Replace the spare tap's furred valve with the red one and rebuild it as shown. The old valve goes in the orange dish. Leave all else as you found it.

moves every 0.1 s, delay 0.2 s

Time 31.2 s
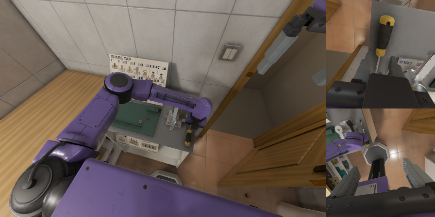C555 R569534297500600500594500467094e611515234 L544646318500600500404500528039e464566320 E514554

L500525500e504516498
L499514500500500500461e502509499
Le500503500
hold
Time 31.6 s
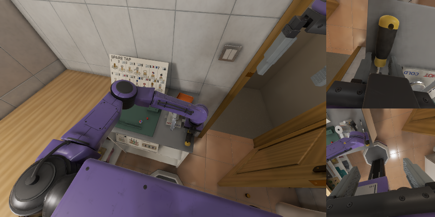C555 R569534297500600500594500467094e611515234 L544658317500600500404500528039e465574319 E514554

hold
L500499500
L500490500
L499476500
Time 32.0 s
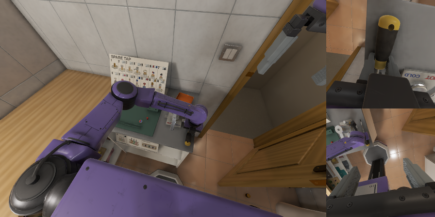C555 R569534297500600500594500467094e611515234 L544658318500600500404500528027e465574320 E514554

L498455501e491475503
R498500500500500501461 L495438502e488465503
R491504506502499505500 L490427503e481460503
R482509514503499510500 L484421505500499501500e477455501
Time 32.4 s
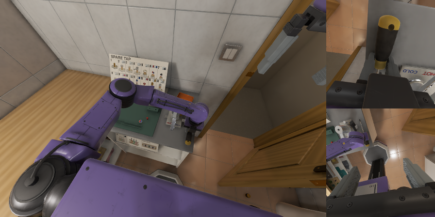C555 R569534297500600500594500467094e611515233 L544653318500600500404500528027e464571320 E514554

R470516524505498517500 L478421507498495501500e474454499
R461521530507498522500 L474423509494487502500e471456497
R455523534508497526500 L470428509486471502500e467460495
R452524535509497528500 L468431508479456501500e462465494
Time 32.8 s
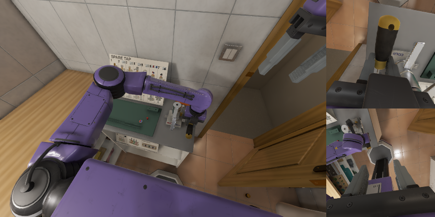C554 R564537302489599503594511468055e614520240 L539626319500600500403500526027e455554320 E514554

R451524534509497528500 L467435508474445499500e452471492
R451523534509498529500 L466436509472440495500e441477490
R451523532509498529500 L465439512472438490500e429486487
R451524531509498528500 L463441515474438486500e418493481
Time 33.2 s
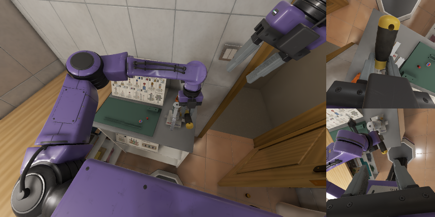C555 R549545313461592510588540474055e619530248 L529605322506598480402502481027e441544318 E514554

R452526529508498524500 L461444518477438482500e411501473
R454528527506498519500 L460449520481440479500
R459528522 L464461519486449481500
R466526517 L470474516490461484500
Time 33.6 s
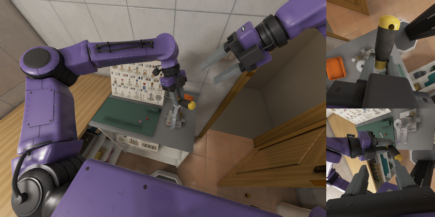C555 R536551321439578516575563480055e621537253 L519589326534589469430502429027e422542313 E514554

R477518510 L482487511494476490500
R489511505
L499498502
hold
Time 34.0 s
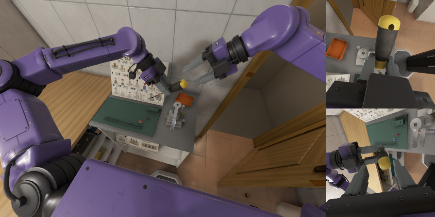C555 R525559327432571517569570482055e619541260 L509579331562576482472500404027e401546303 E514554

hold
hold
hold
L499500500
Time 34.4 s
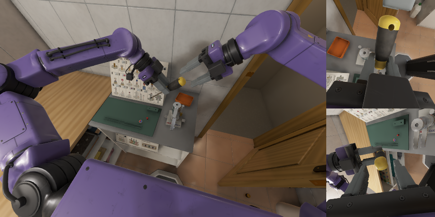C555 R523561328432571517569570483055e618542260 L508579332564575483475500403027e399546302 E514554

L499500500
hold
hold
hold
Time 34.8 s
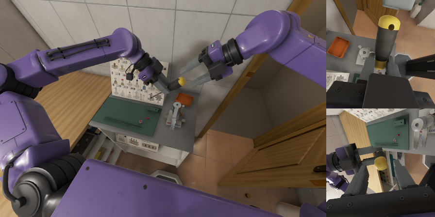C555 R523561328432571517569570483055e619542260 L508579332564575483475500403027e399546302 E514554

R492508502
R484516504
R476525506
R472528507
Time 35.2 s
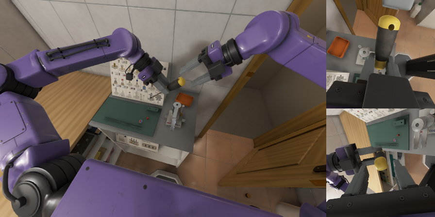C555 R522561328432571517569570483055e618542261 L508579332564575483475500403027e399546302 E514554

R471529507
R473526506500500501500
R481519504
hold
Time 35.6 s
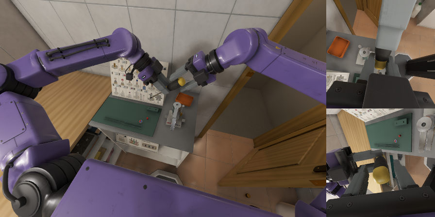C555 R514570330432571517569570482055e615543266 L508579332564575483475500403027e399546302 E514554

hold
hold
hold
R500499500500500500460
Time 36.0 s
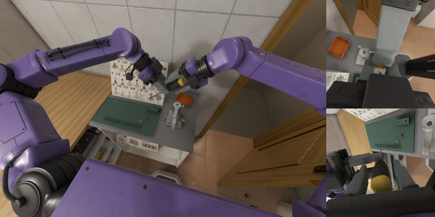C555 R510574331431571517568571482055e613544269 L508579332564575483475500403027e399546302 E514554

R500499500500500500460
R500500500500500500460
R500499500500501500490
R500499500500501500490
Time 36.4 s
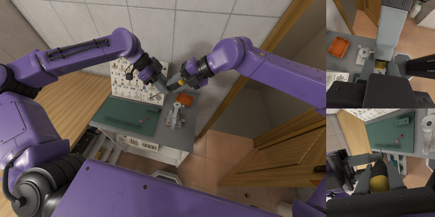C555 R510574331431571517568571483030e613544269 L508579332564575483475499403027e399546302 E514554

R500499500500501500490
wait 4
L500501500501499500535
hold
L500500500
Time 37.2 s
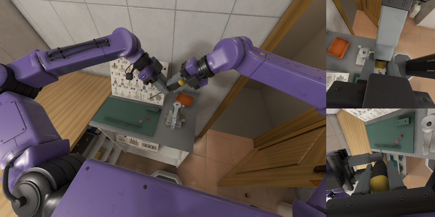C555 R510574331431571517569571483030e613544269 L508579332564575483475499403027e399546302 E514554

hold
L496495501
L490487503
L482479505
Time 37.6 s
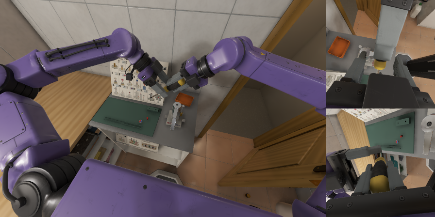C555 R510574331432571518568571482030e613544269 L508579332564575484475500403062e399546302 E514554

L476472506
L473474507500496500500
L471481509500488500500
R502497501498502496500 L474495509499480500500
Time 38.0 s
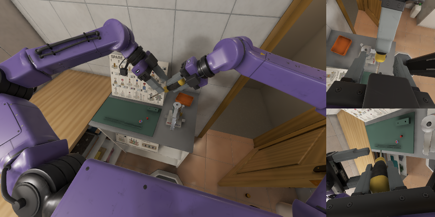C555 R510574331431571518568571482030e613544268 L501571334565575485476500403062e396546298 E514554

R505492503494506488500 L479512507500474500500
R511490510489512477500 L490531505500466500500e477518479
R518492520484517466500 L503548501500456501500e483514484
R523498526481521461500 L515555499500450500500e495501493
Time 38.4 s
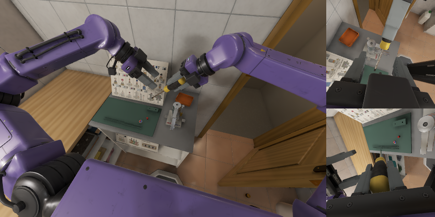C555 R512572332439578517574563475030e609539269 L494573336566575501501500400062e388549291 E514554

R524505526481521461500 L524553497500450500500e509480504
R524510523483520464500 L528548495501453499500
R520514517487516471500 L531544495501455499500
R515516511491511479500 L532542495501455500500
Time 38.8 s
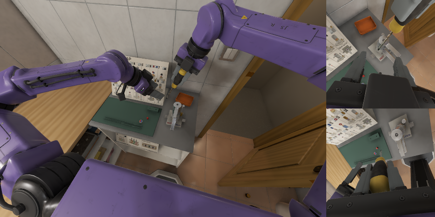C555 R518572339474596509584527452030e594528273 L499588336558576530547500412062e388549290 E514554

R509518507494507486500 L534540496502455500500e590448539
R506520504 L538542499502456500500
R503520502 L542545503502458499500
R502515501500501499500 L539543508502470499500
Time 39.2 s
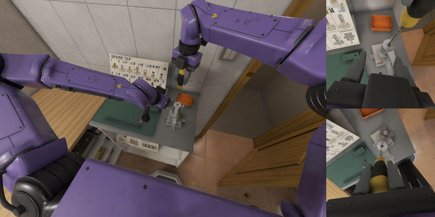C555 R522577343498600501580502440030e577524277 L508601335537576554583500444062e406533300 E514554

L532538511
R500503500 L519525509501493500500
L508514506
hold
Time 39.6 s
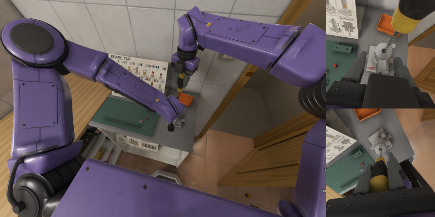C555 R523582343499600500579501439030e575526278 L520615338518575564596500473062e440528310 E514554

hold
hold
hold
hold
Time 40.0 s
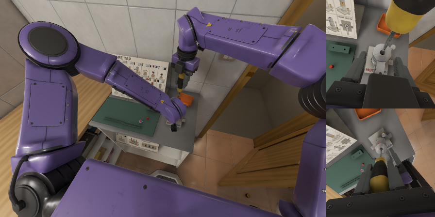C555 R523582343500600500579500439030e576526278 L521616339517574564597500474062e443528310 E514554

hold
L500499499
hold
hold
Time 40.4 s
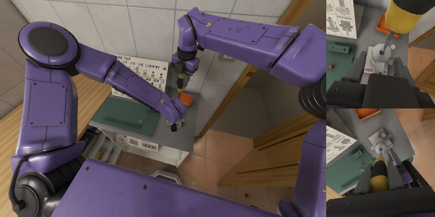C555 R523582343500600500579500439030e576526278 L521616339517574564597500474062e442528310 E514554

L501500500
hold
hold
hold
R500500499500510500500 L501505504
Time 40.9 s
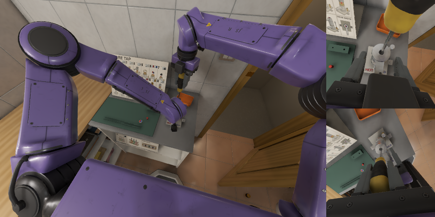C555 R523582343500600500579500439030e576526278 L521616339517574564597500474062e443528310 E514554

R500500499500521500500 L503509508e502510507
R500501499500536500500 L504514512
R500501500500547500500 L504515513
R500501500499555500500 L504516514
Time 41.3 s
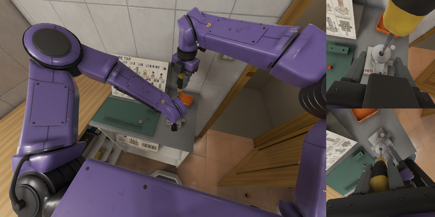C555 R523582343500600500568500426030e576526278 L522619341517575564597500474062e443531312 E514554

R500501500499559500500 L504514512
R500501500499560500500 L503510509
R500501499500561500500
R500501499500560500500
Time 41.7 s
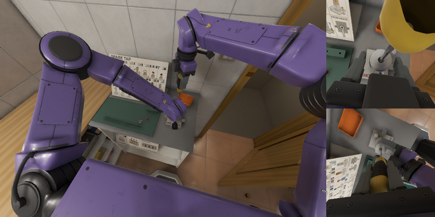C555 R523583343500600500521500402030e576526278 L523623344517575564597500474062e445534313 E514554

R500500499500559500500e495494497
R500500500500552500500 L500500499
R500500500499542500500
R499500500500527500500
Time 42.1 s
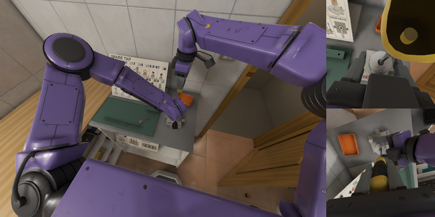C555 R523583343500600500457500410030e575525277 L523624345517575564597500474062e445535314 E514554

hold
L500500500
hold
hold
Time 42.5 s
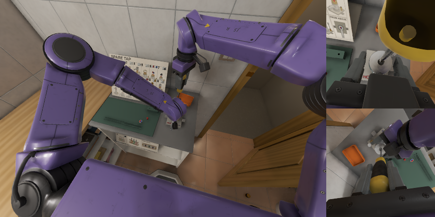C555 R522584343500600500432500427030e574524277 L523624345517575564597500474062e445535314 E514554

hold
R501504500 L500500500500500500474
R501508499
R502511499
R501511499500496500500
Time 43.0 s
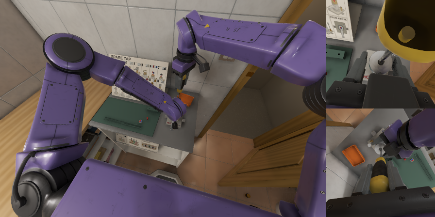C555 R522584343500600500432500427030e574524277 L523624345517574564597500474046e445535314 E514554

R501508500500476500500
R500506500500451500500
R500506501500431500500
R500506501499422500500
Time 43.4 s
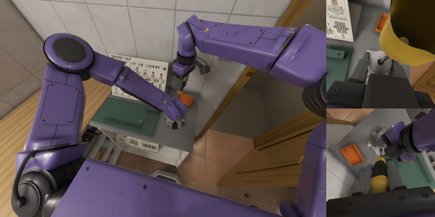C554 R523586343500600501447501415030e575525278 L523624346517574565597500474047e445535315 E514554

R500505501499419500500
R500505500500418500500
R500505500500418500500
R499505500500418500500
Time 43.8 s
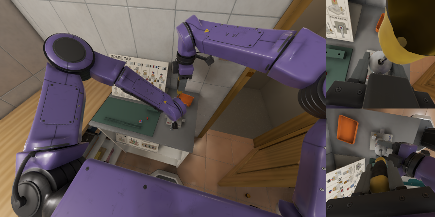C555 R523586344500600500518500402030e576526279 L523624345517574565597500474047e445535314 E514554

R499505500500418500500
R500505500500417499500
R500505500500417500500
R500505499500417500500
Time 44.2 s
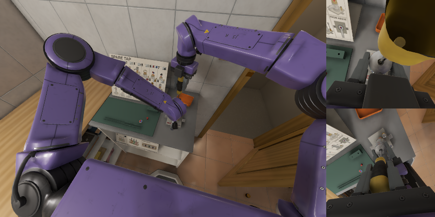C554 R522586344500600500588500452030e577528280 L523624345517574564597500474047e445535314 E514554

R500505499500418500500e501502501
R500505499500418500500
R500505500499418500500
R500505500499417499500
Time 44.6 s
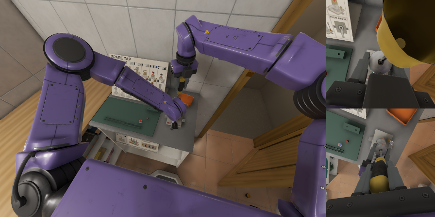C554 R522586343500600501593500538030e578529280 L523624345517574565597500474047e445535314 E514554

R501505500499417499500
R501505499500417500500
R502505499500418500500
R502505500500418500500
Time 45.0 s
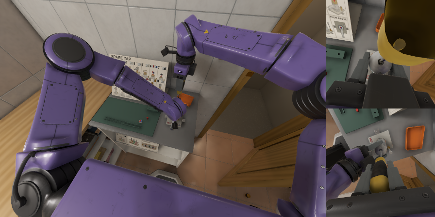C554 R522586343500600500529500596030e578529280 L523624345517574564597500474047e445535314 E514554

R501505500500418500500
R501504501499422499500
R501500501499442499500
R501496501499470500500
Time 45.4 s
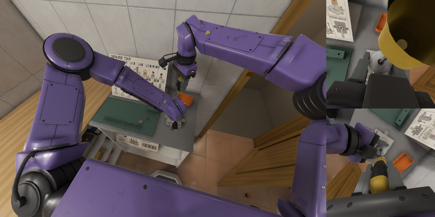C554 R522586343500600501444499583030e579530281 L523624345517574565597500474047e445535314 E514554

R500495500500511500500
R500495499500544500500
R499497499500568499500e496494497
R499499499500577500500
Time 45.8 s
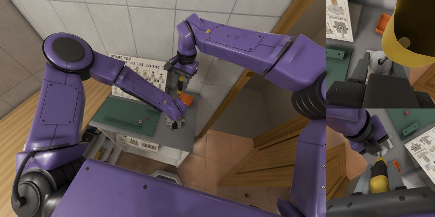C555 R523585343500600500428500570030e579530280 L523624345517575564597500474047e445535314 E514554

R499499500500580500500
R499499501500581500500
R500499501500581500500
R500500501500582500500
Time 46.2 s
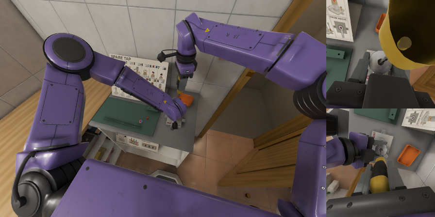C555 R522585343500600500494500600030e578529280 L523624345517574564597500474047e445535314 E514554

R500500500500582500500
R500500500500582500500
R501499500500581500500
R501499500500581500500e496495498
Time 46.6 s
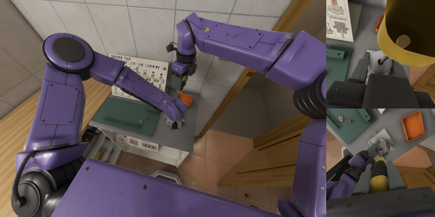C555 R522585343500600500581500559030e577529280 L523624345517574564597500474047e445535314 E514554

R501499500500581500500
R500500500500582499500
R500500500500582500500
R500500500500582500500
